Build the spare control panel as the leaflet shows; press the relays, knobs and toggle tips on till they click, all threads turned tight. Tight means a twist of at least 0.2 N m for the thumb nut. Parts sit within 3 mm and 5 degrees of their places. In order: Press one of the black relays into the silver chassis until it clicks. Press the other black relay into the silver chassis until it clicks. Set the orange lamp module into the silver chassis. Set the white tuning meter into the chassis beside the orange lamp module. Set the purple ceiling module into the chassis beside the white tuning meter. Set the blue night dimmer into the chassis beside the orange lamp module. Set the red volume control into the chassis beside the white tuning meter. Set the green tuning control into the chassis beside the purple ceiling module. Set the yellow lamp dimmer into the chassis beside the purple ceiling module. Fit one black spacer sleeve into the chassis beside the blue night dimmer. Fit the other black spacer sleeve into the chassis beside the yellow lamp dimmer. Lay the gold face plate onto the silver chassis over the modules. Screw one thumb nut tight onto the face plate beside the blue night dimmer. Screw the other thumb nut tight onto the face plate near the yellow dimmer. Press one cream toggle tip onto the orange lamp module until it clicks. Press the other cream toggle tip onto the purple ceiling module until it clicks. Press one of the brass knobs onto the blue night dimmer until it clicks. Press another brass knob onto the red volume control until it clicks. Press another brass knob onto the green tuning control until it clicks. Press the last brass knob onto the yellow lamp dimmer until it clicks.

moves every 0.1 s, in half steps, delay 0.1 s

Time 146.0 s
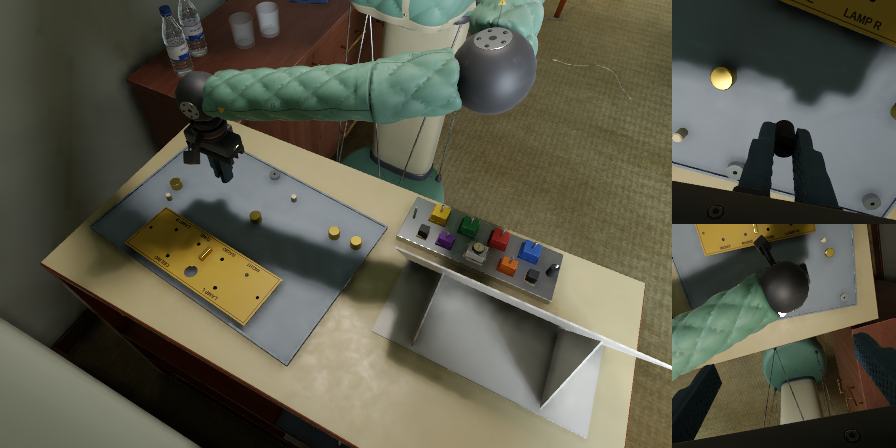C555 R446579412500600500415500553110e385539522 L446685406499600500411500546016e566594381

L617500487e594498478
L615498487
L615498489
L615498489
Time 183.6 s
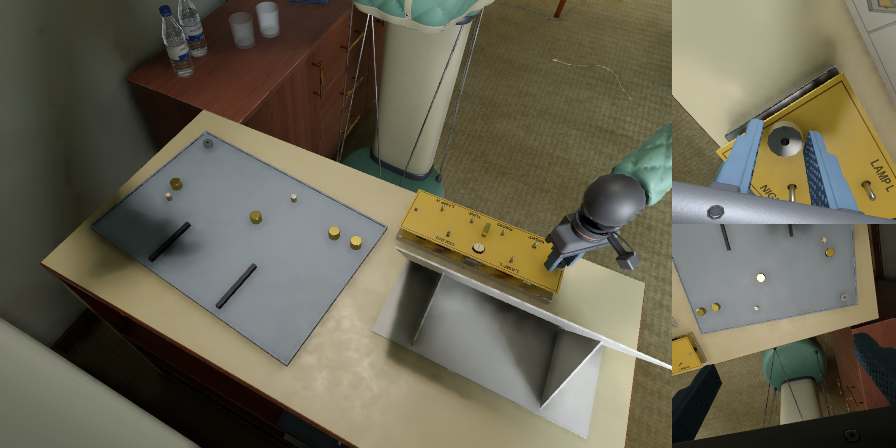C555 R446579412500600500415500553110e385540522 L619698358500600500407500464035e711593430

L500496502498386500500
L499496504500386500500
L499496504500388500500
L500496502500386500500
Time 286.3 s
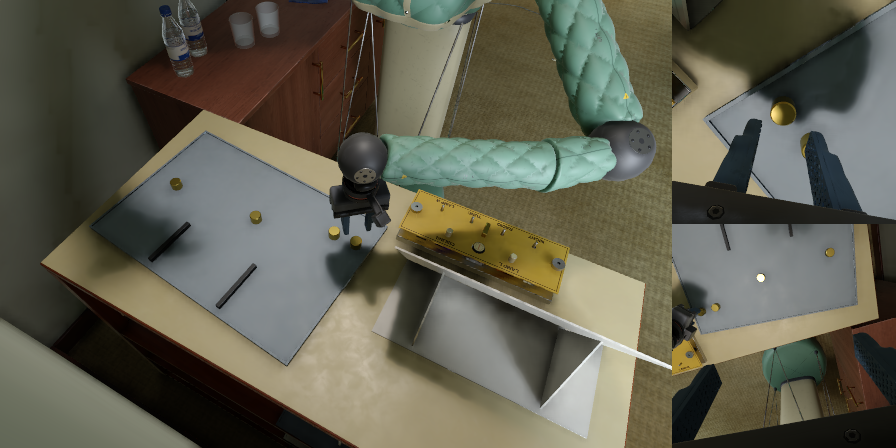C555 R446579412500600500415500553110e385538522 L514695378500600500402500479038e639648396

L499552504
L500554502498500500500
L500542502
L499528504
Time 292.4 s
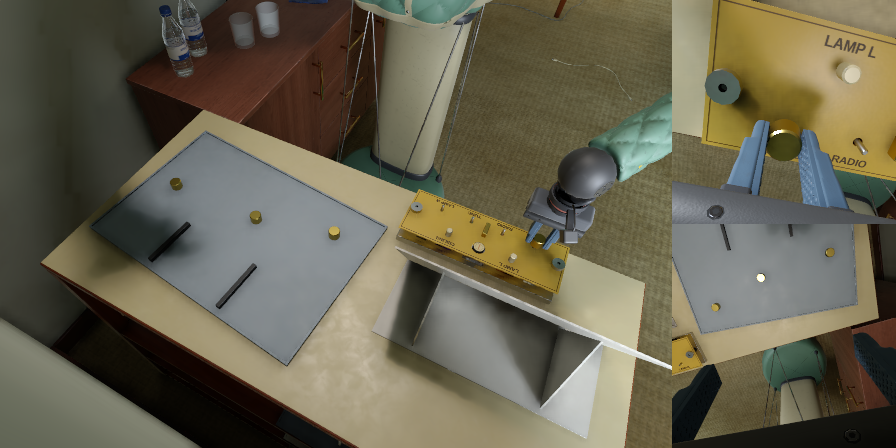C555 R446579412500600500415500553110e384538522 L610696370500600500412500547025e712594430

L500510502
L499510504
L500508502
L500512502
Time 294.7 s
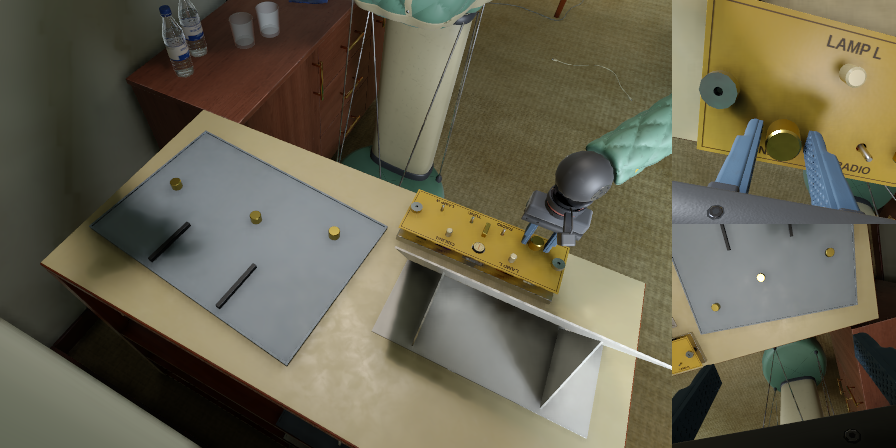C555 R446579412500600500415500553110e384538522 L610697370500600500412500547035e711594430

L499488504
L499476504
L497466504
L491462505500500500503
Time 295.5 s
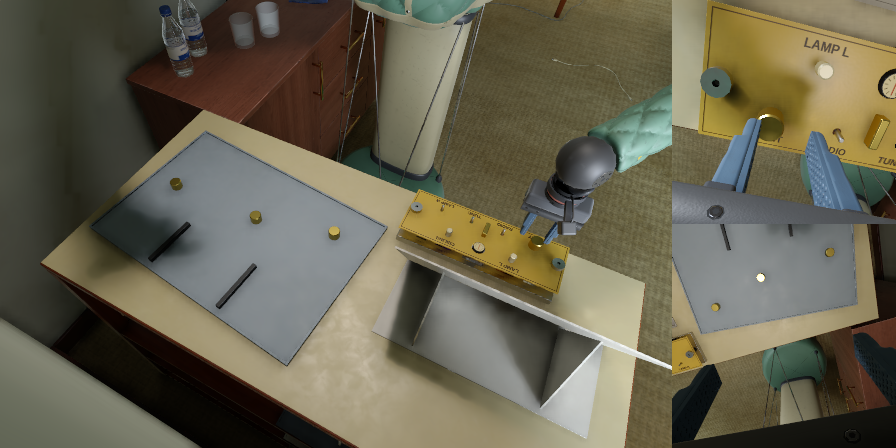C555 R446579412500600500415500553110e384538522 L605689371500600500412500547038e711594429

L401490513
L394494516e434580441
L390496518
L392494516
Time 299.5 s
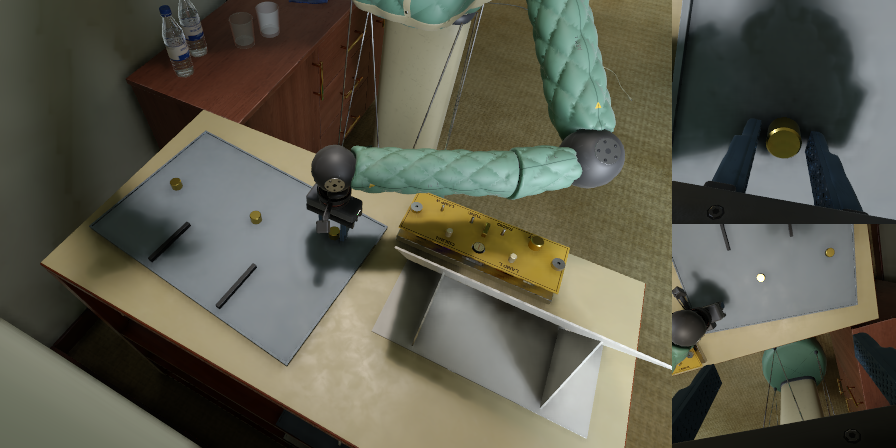C555 R446579412500600500415500553110e385538522 L502709384500600500412500547038e628654396

hold
L502496502500500500462
hold
hold
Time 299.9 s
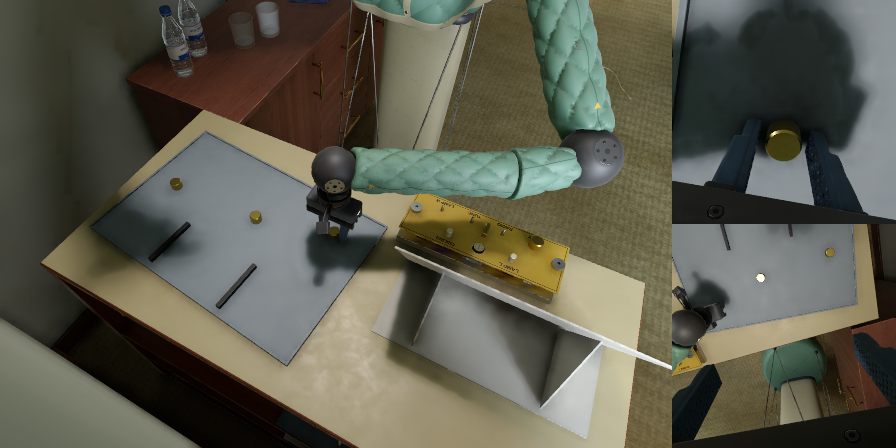C555 R446579412500600500415500553110e385538522 L502709384500600500412500547026e628654396

hold
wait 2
L500486502
L500472502
L500452502
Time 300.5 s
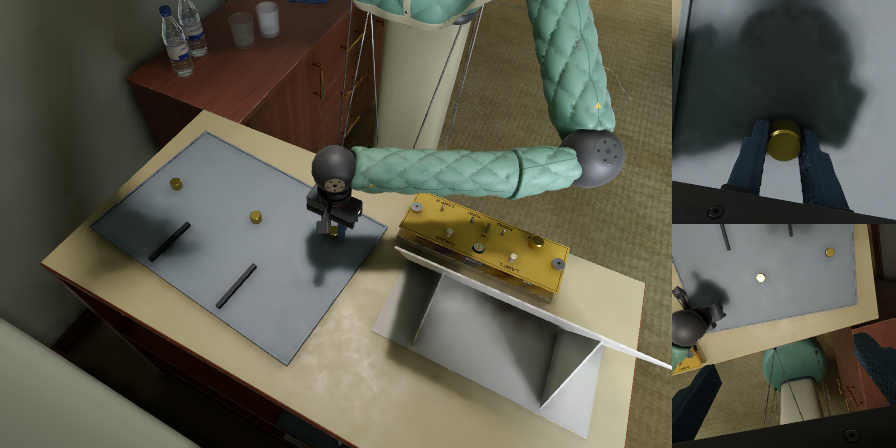C555 R446579412500600500415500553110e385538522 L502707384500600500412500547025e628654396

L500438502
L504434503
L510442501
L522452501e507478491
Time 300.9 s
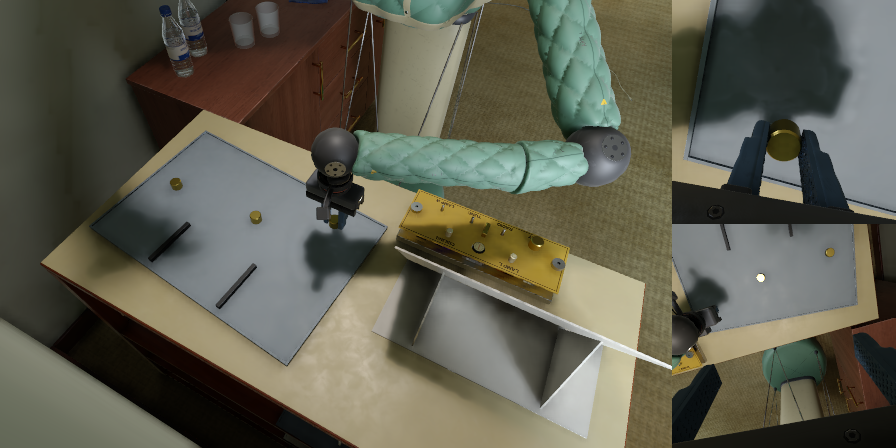C555 R446579412500600500415500553110e385538522 L503696384500600500412500547025e628651394

L532460501
L547468499
L559474499
L575482497
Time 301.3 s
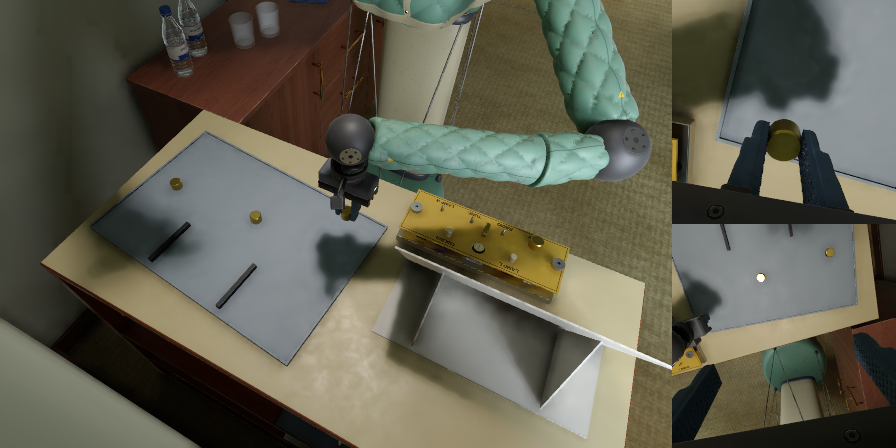C555 R446579412500600500415500553110e385538522 L510689384500600500412500547025e634646393

L585488497
L600494497
L610496496
L614494495e599456529
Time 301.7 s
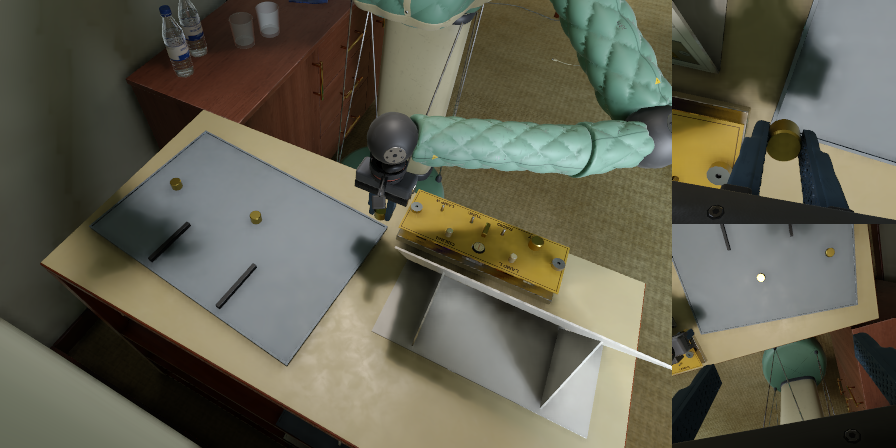C555 R446579412500600500415500553110e385538522 L533687382500600500412500547025e658639399

L614496497
L616496495
L614496497
L616494495
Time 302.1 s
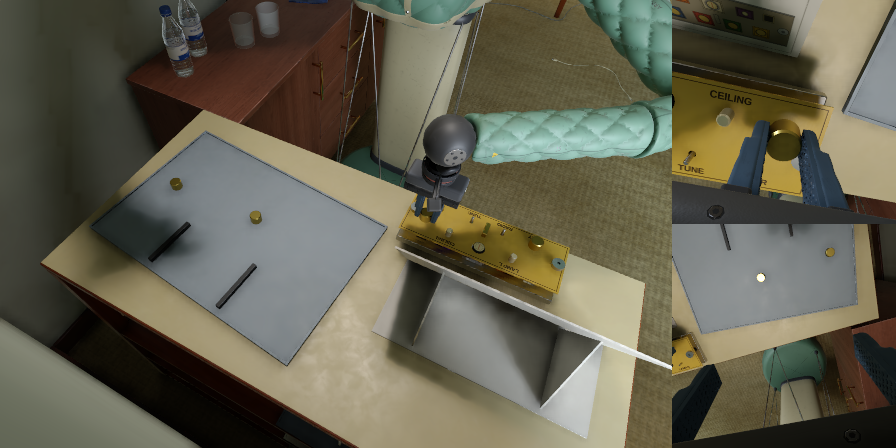C555 R447579412500600500415500553110e385538522 L554687381500600500412500547025e675630405

L614496495
L614496495
L610496496
L598496497
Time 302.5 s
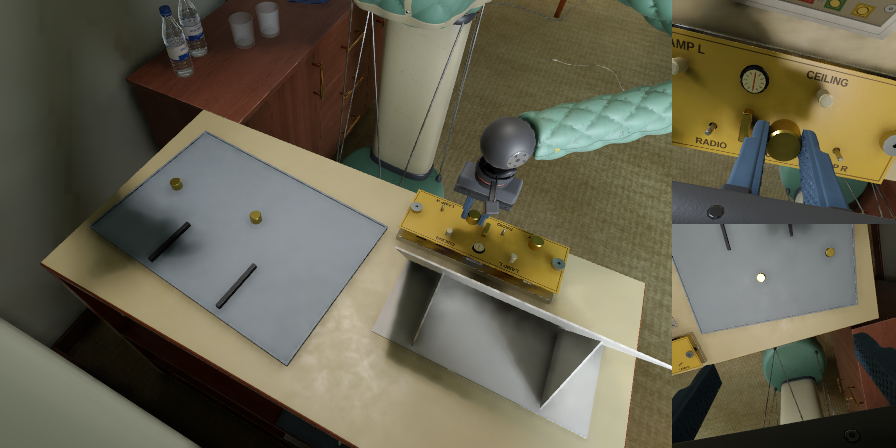C555 R447579412500600500415500553110e384538522 L581686379500600500412500547025e699610419

L581496496
L557494498
L534496501
L514496502
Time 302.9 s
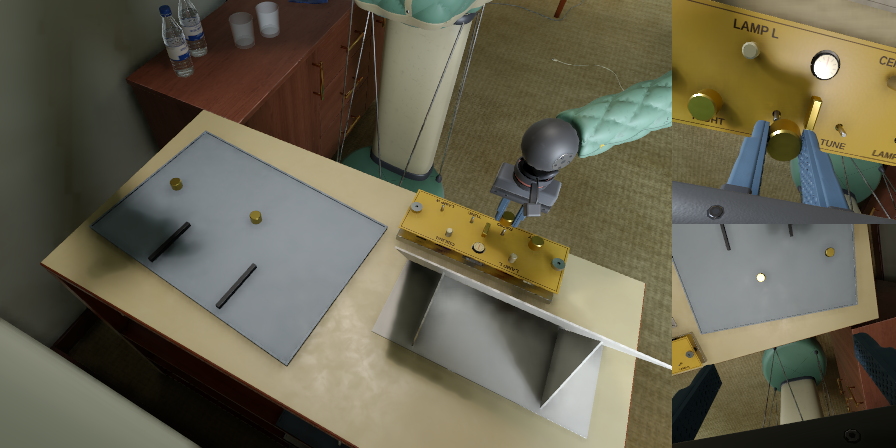C555 R446579412500600500415500553110e384538522 L593686378500600500412500547025e707601425

hold
L500496502
hold
hold
L499502504
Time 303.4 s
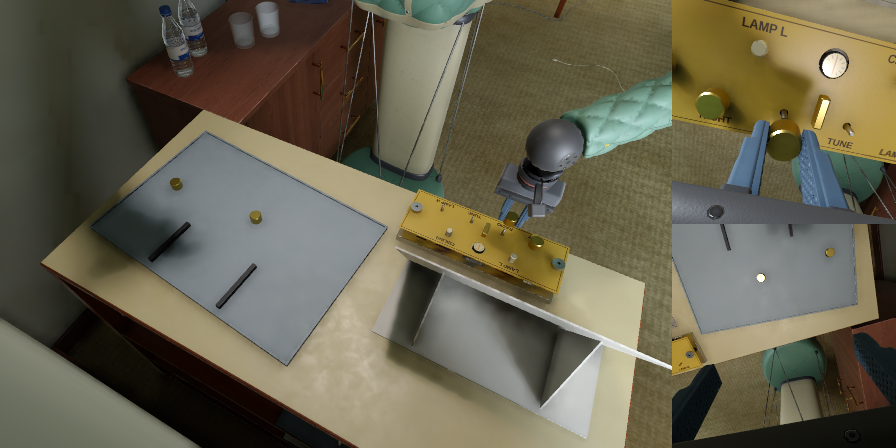C555 R446579412500600500415500553110e384538522 L595686378500600500412500547025e708599426

L499510504
L499518504
L500522502
L500522502
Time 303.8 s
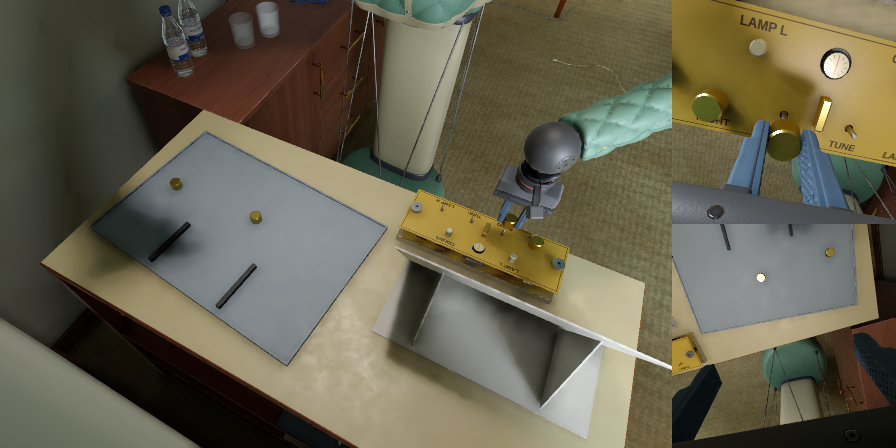C555 R446579412500600500415500553110e384538522 L595689378500600500412500547025e707601426

L500518502
L501512504
L501506504
L499502504
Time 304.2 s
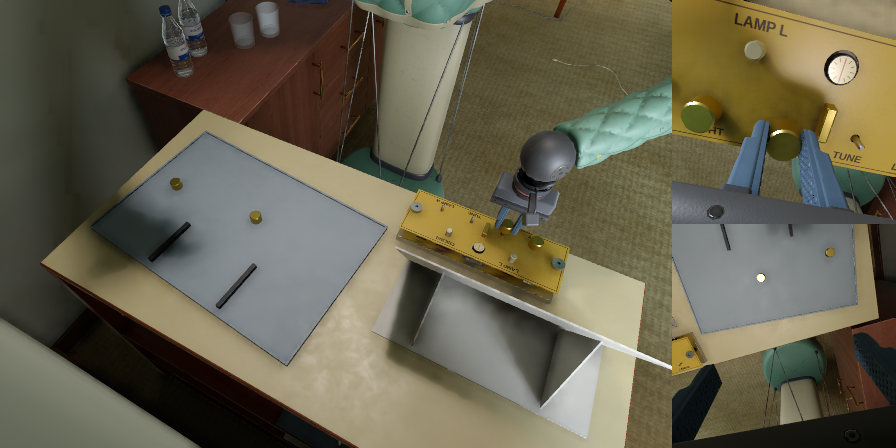C555 R446579412500600500415500553110e384538522 L595693378500600500412500547025e707602425

L498504502
L500506502
L500510502
L500510502
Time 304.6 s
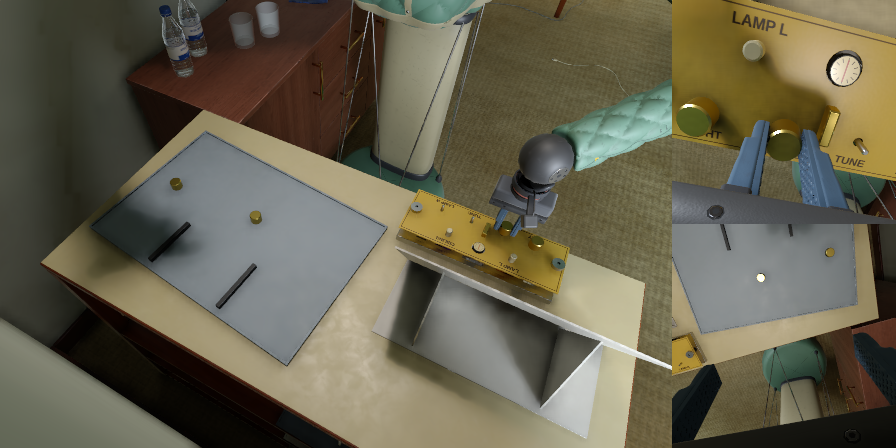C555 R446579412500600500415500553110e384538522 L595695378500600500412500547025e706603425

L499510504
L499508504
L499508504
L499514504
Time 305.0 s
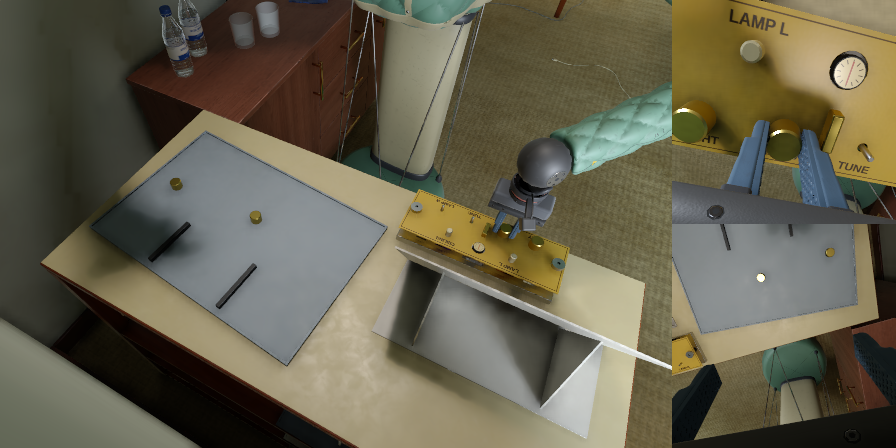C555 R446579412500600500415500553110e384538522 L595697378500600500412500547025e706604425

L500518502
hold
hold
L500510502
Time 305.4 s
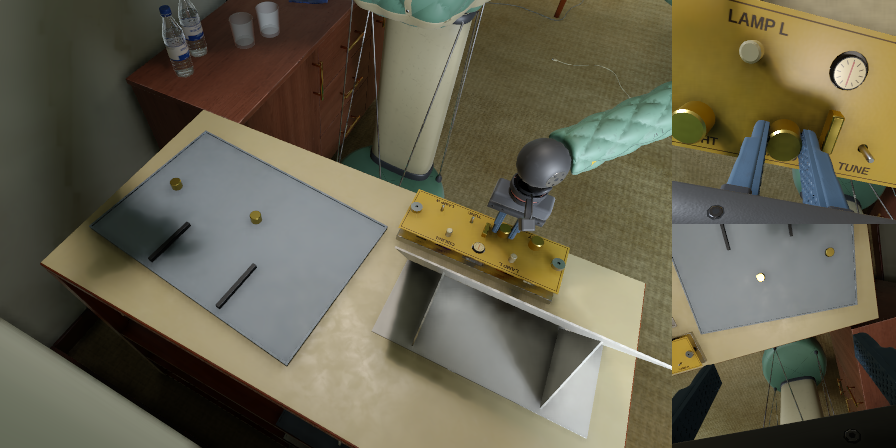C555 R446579412500600500415500553110e385538522 L595697378500600500412500547025e706604425

L500502502
L499496504
L499490504
hold
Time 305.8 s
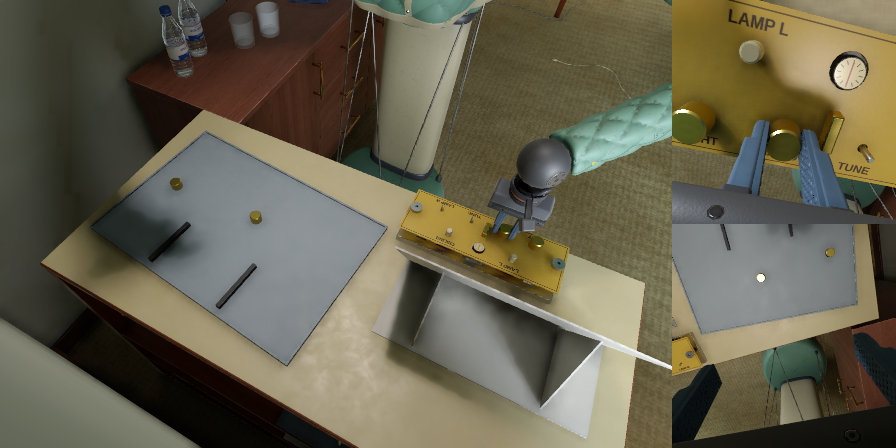C555 R446579412500600500415500553110e385539522 L595697378500600500412500547025e706604425

hold
hold
hold
L500496502
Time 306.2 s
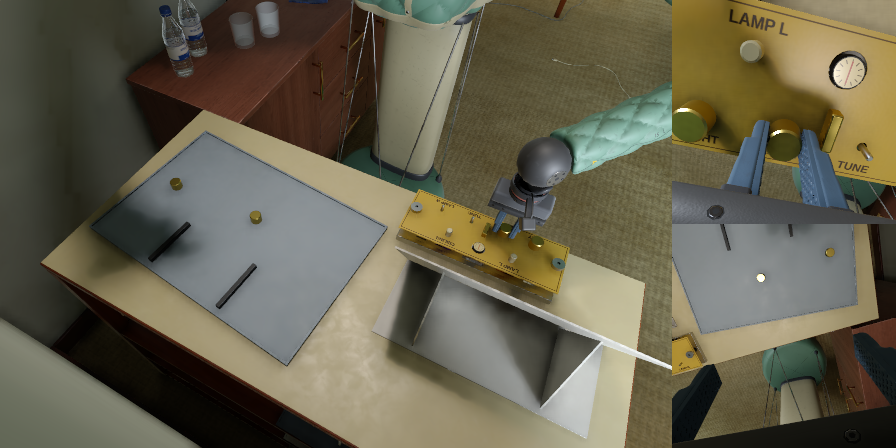C555 R446579412500600500415500553110e384538522 L595697378500600500412500547025e706604425

L500500502500500500510
hold
hold
hold
L500496502
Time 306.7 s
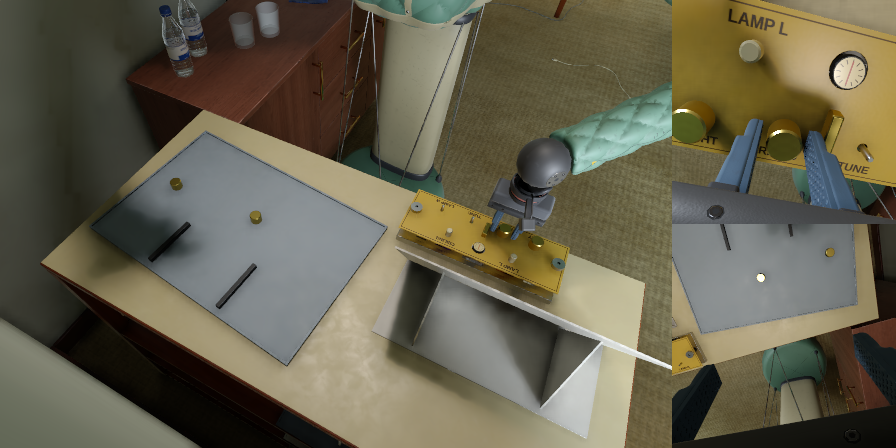C555 R446579412500600500415500553110e384538522 L595697378500600500412500547035e706604425

L500488502
L499476504
L497464504
L491460505500500500503
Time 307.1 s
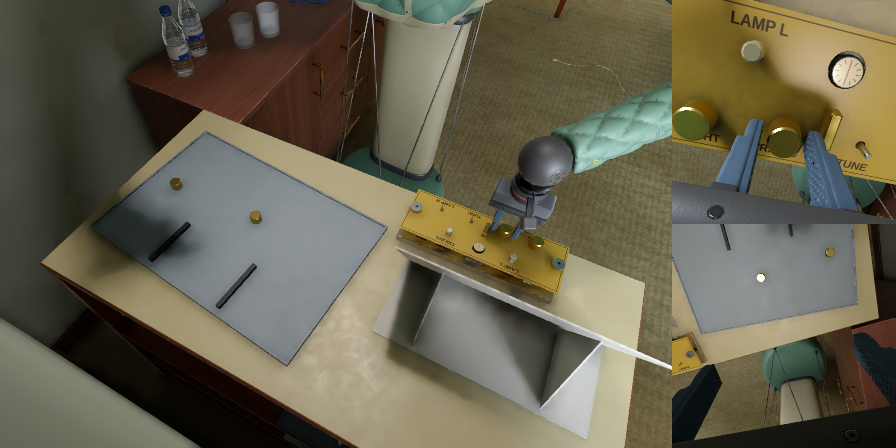C555 R446579412500600500415500553110e384538522 L595695378500600500412500547035e707602425

L473462506
L452470507
L428480509e452554456
L409488513
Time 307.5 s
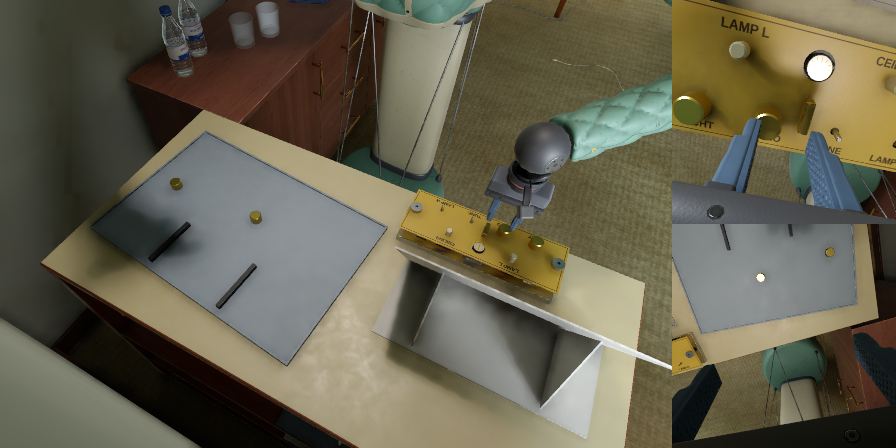C555 R446579412500600500415500553110e384538522 L587688379500600500412500547038e702607421

L395492514
L388494517
L386496517
L388496515
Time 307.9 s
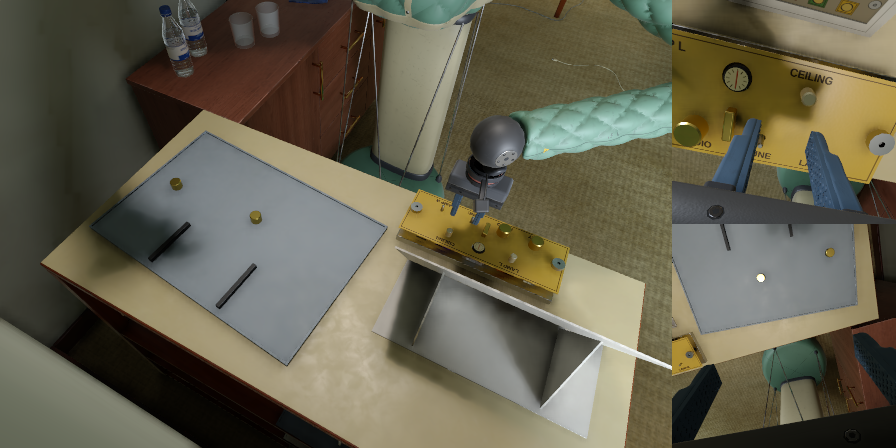C555 R446579412500600500415500553110e385539522 L568687382500600500412500547038e690619413

L384498517
L386496515
L386496517e385556456
L388496515e385548460
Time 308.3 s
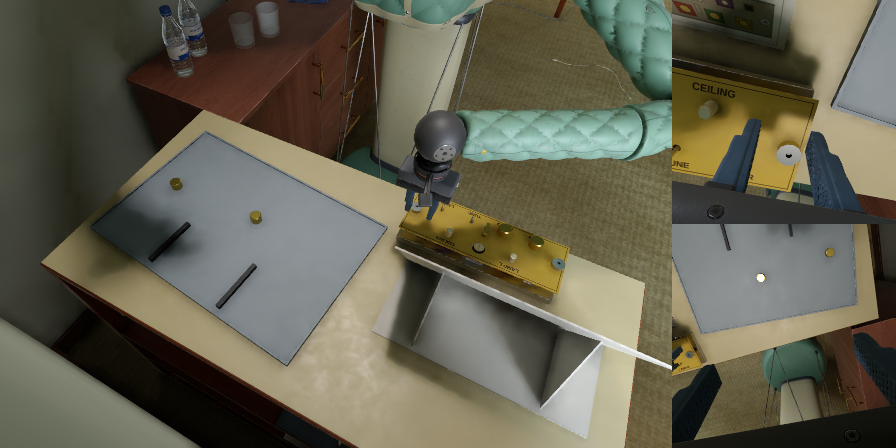C555 R446579412500600500415500553110e385538522 L541687385500600500412500547038e663637401

L388498517e382546466
L388498517e381544470
L386496517e379538474
L386496515e376532479
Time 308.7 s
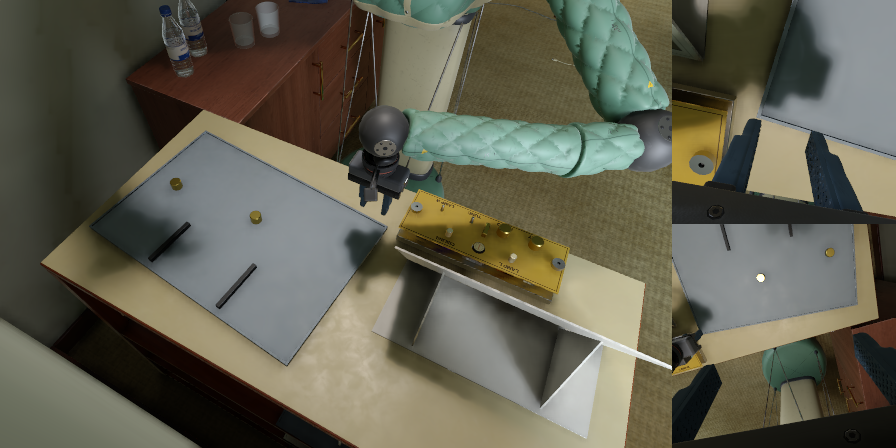C555 R446579412500600500415500553110e385538522 L520687387500600500412500547038e646643396

L388496515e377526483
L388496515
L386498517
L384496517
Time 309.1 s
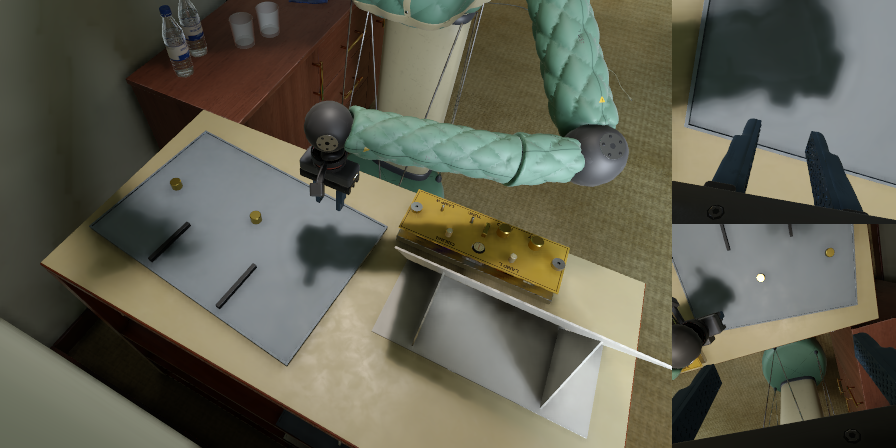C555 R446579412500600500415500553110e385538522 L493687391500600500412500547038e615650392

L388496515
L390498516
L401502515
L415508513e408500508
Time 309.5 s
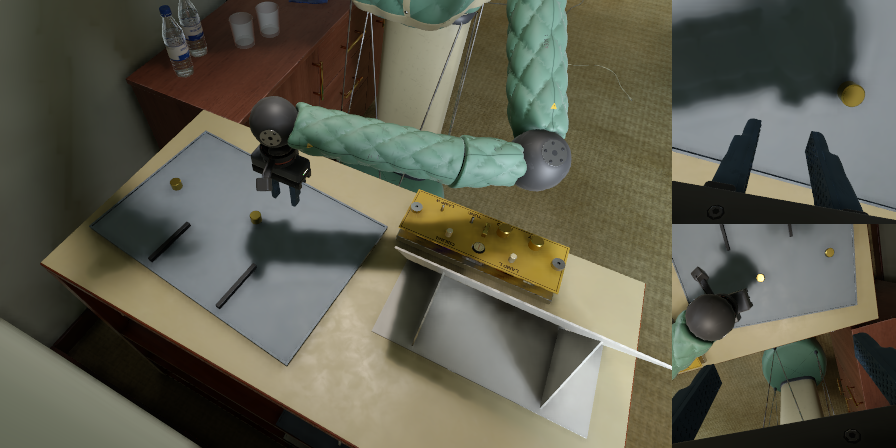C555 R446579412500600500415500553110e385538522 L473687393500600500412500547038e597651392

L432516510
L451520505
L473524504
L490520502
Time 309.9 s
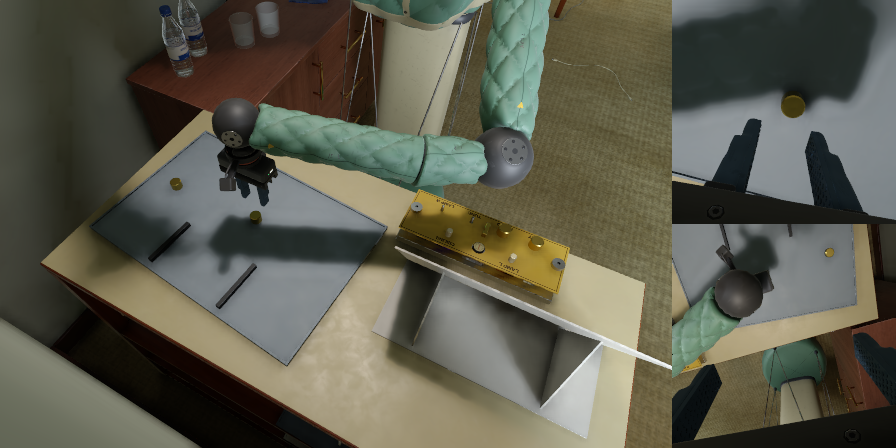C555 R446579412500600500415500553110e385538522 L457691395501600500412500547038e582652394

hold
L502500502
hold
hold
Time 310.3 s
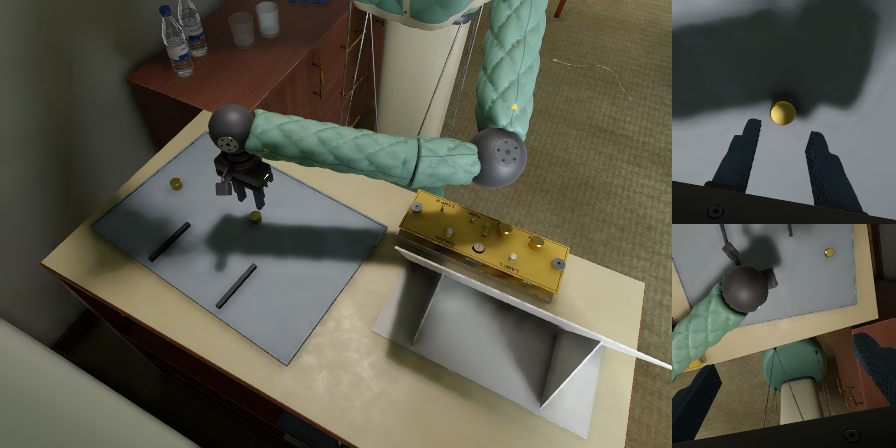C555 R446579412500600500415500553110e385538522 L455694396500600500412500547038e581653395

L502498500
hold
L504498499
hold
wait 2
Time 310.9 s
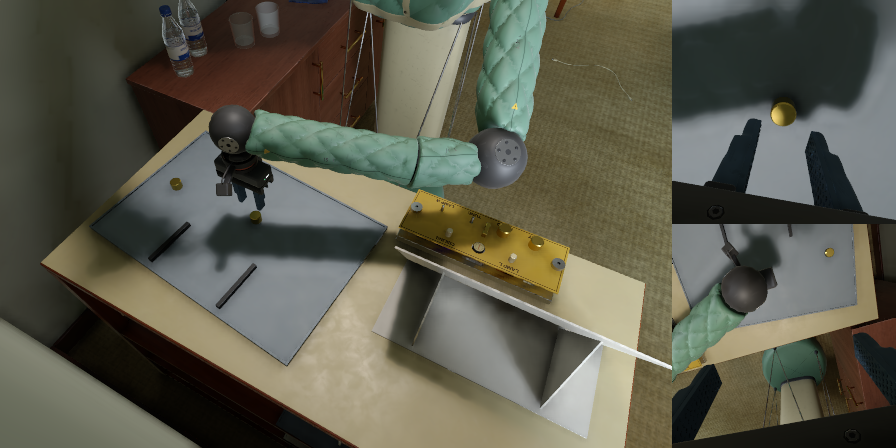C555 R446579412500600500415500553110e385538522 L456694395500600500412500547038e581653395

L502506500
L502518500
L504538503
L504550503
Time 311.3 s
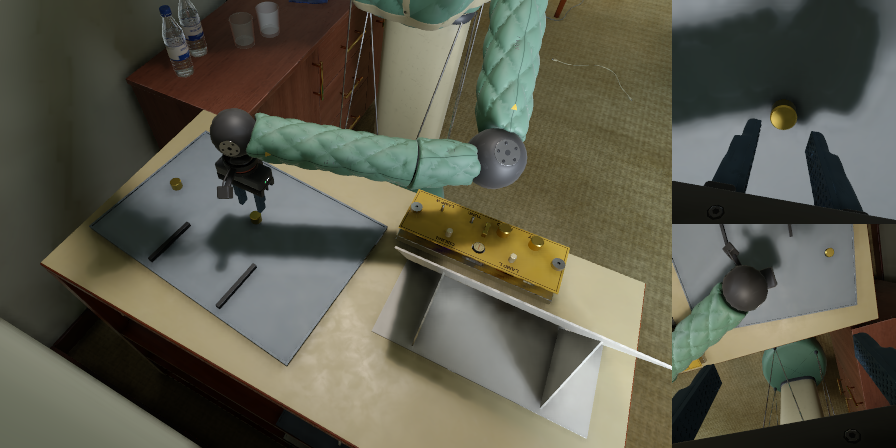C555 R446579412500600500415500553110e385538522 L456698395500600500412500547038e582655396

L504552501
L502542500
L502528500
L502516502
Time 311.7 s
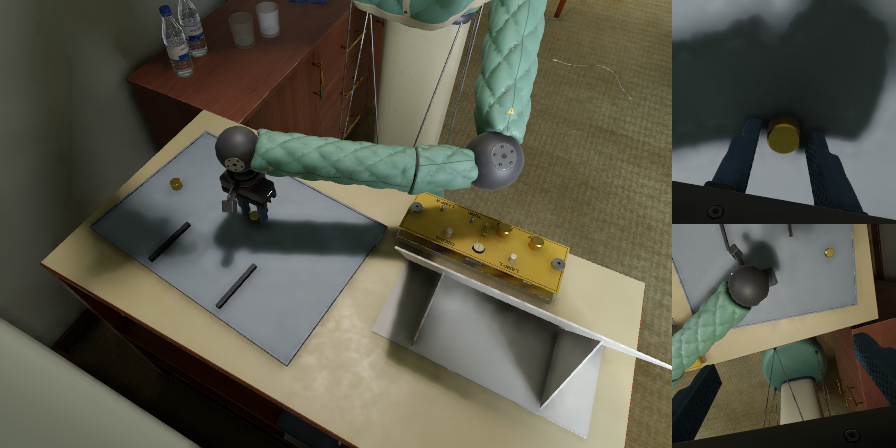C555 R446579412500600500415500553110e385538522 L456707395500600500412500547038e582658398

L502506502
hold
hold
L502498500500500500462
hold
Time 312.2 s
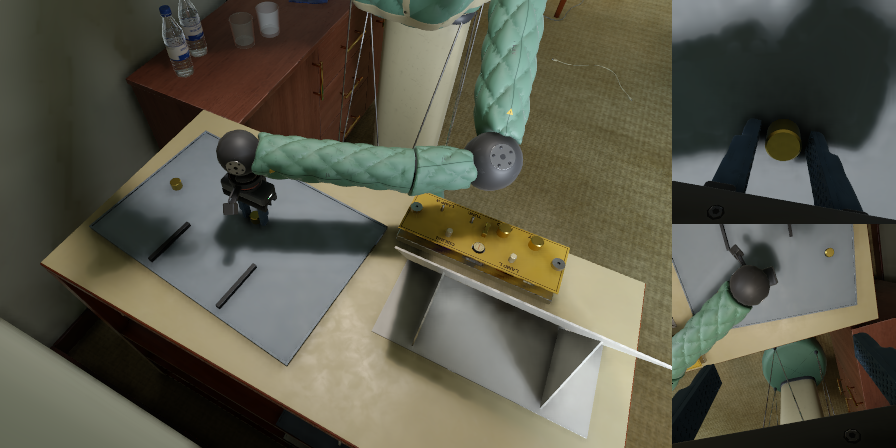C555 R446579412500600500415500553110e385538522 L456709395500600500412500547038e582659399

hold
hold
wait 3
L504496501
L504494503
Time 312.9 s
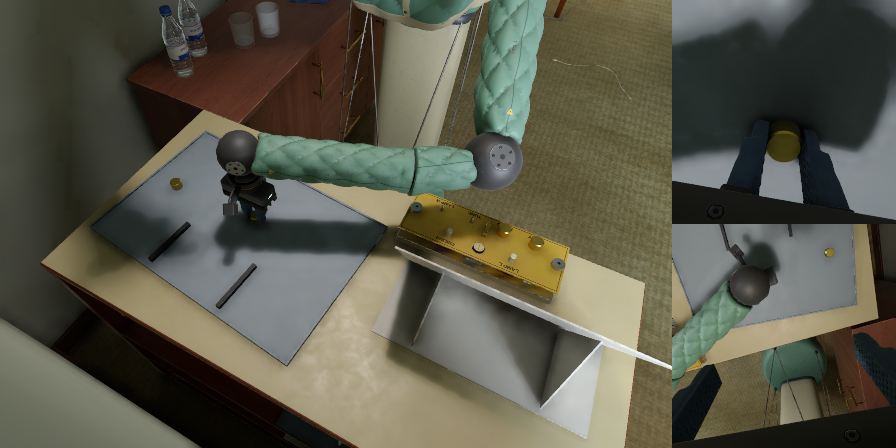C555 R446579412500600500415500553110e385538522 L456709395500600500412500547026e582659399

hold
hold
hold
L502488500e490492497
L502474500e491486493
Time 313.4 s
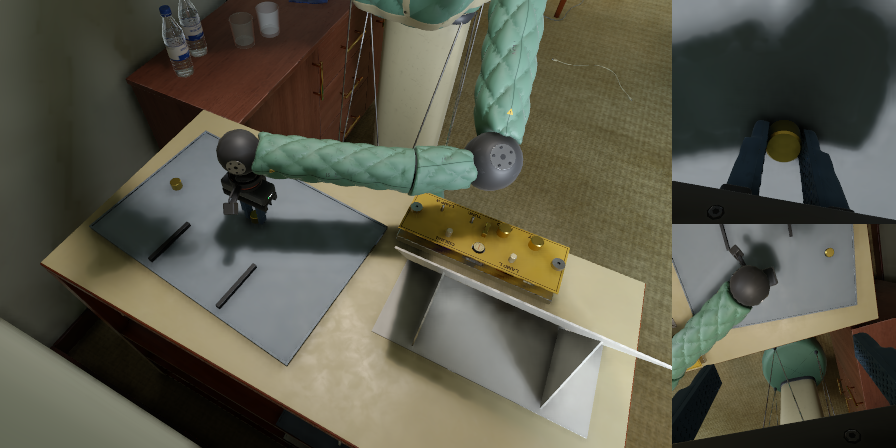C555 R446579412500600500415500553110e385538522 L456708396500600500412500547026e582659398

L502452500
L502438500
L506434501
L512442502
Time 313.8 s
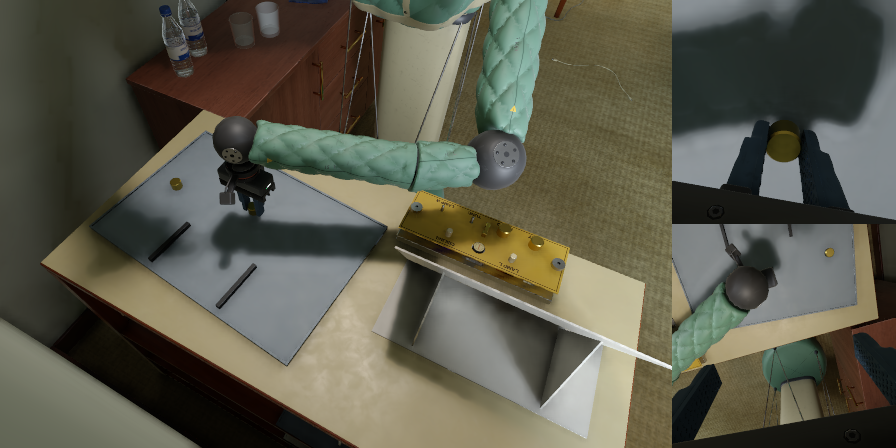C555 R446579412500600500415500553110e385538522 L456699395500600500412500547026e582656396

L522452499
L531458499
L545468497
L557474498
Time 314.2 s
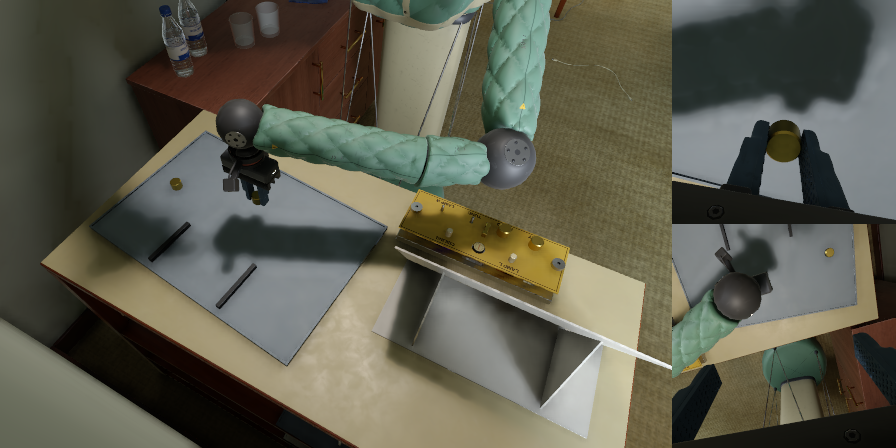C555 R446579412500600500415500553110e385538522 L462689395500600500412500547026e587652393

L571480497e558492491
L581486496e570492492
L594492494e581496496
L604496494e593498500
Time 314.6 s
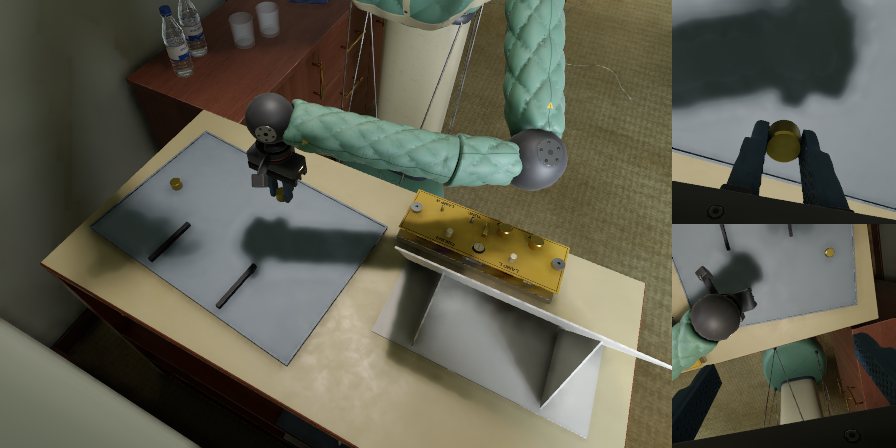C555 R446579412500600500415500553110e385538522 L478686394500600500412500547026e603651392

L612498493e603494501
L612498495e604490506
L616498495e608486510
L612496495
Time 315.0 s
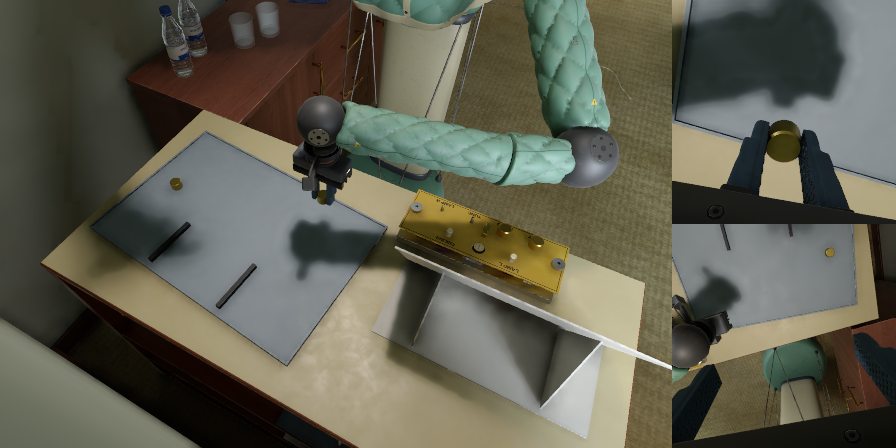C555 R446579412500600500415500553110e385538522 L499687392500600500412500547026e621649392

L612498495
L612496495
L612496495
L610496494
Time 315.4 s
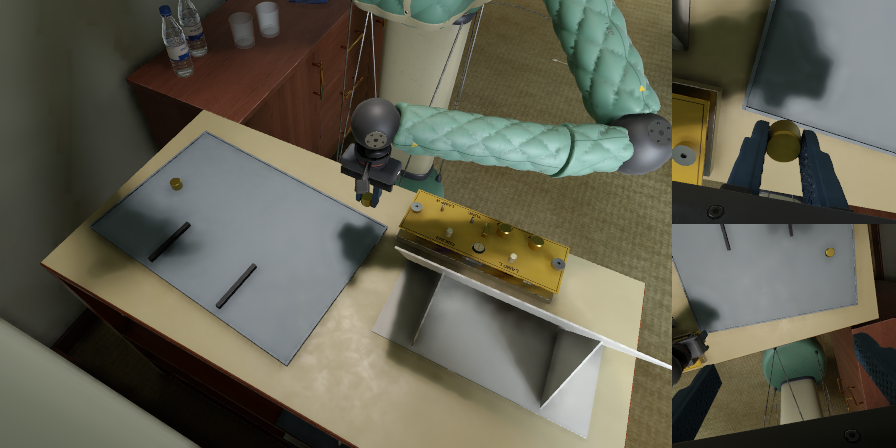C555 R446579412500600500415500553110e385538522 L526686390500600500412500547026e652642398

L610496494
L612496495e602446532
L612498497e598442535
L612496495
